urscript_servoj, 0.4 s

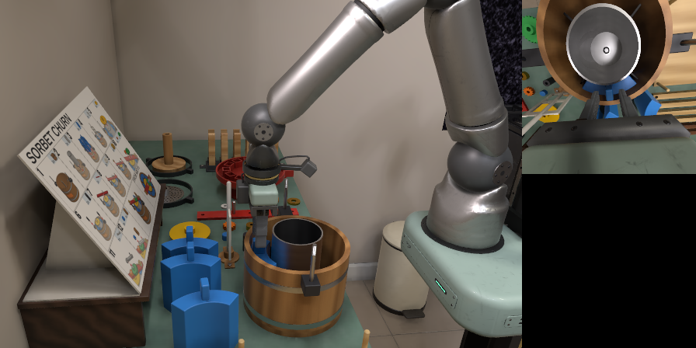R joints -16 23 -17 118 11 41 -7, 480 12 169, 0 0 -100, 2 100 0, 36. Torso joints 534. Base. Camera 596 734 632, -14 -90 -41, -99 14 3
servoj([-0.2844, 0.3996, -0.3041, 2.0516, 0.1834, 0.7130, -0.1178])
rq_move(172)
set_torso([0.534])
set_base([0.000, 0.000, 0.0000])

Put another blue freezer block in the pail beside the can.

servoj([-0.3620, 0.3183, -0.3979, 1.9449, 0.1569, 0.9032, 0.2371])
